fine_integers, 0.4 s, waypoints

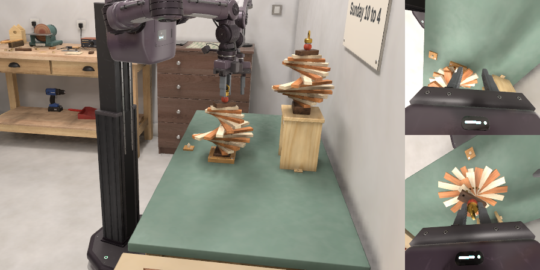R 429 -92 257, 0 0 -100, 8 100 0, 25. L 408 97 213, 10 -14 -99, 83 56 0, 44. Base. Camera 924 -1475 627, -36 87 -34, 92 39 2
42887,-9167,25708,-1321,-31347,-51,2465,40791,9704,21277,13997,26404,-1188,4449,0,0,0

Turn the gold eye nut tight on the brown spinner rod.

42887,-9335,25695,-1184,-31374,-18,3665,40777,9659,21245,14033,26398,-1186,4449,-47,-33,-1
